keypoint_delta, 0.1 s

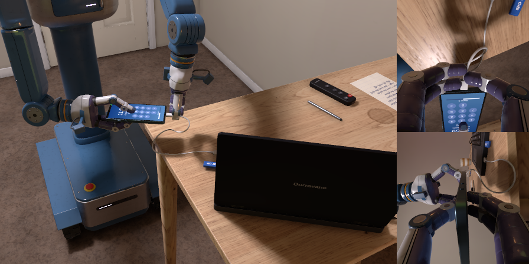R -164 607 813, 100 1 -1, -1 100 -1, 3, tips 0 -8 145, 12 12 146, -12 12 146. L -44 616 817, -11 99 -12, -1 -12 -99, 0, tips 0 10 130, 12 -3 132, -12 -9 132. Camera 705, 2 63 77, 100 -3 0

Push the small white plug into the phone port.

R498500500500503500500494500t500523486i500482492m500482492 L501500500501499500501499500t500501507i500495508m500497508
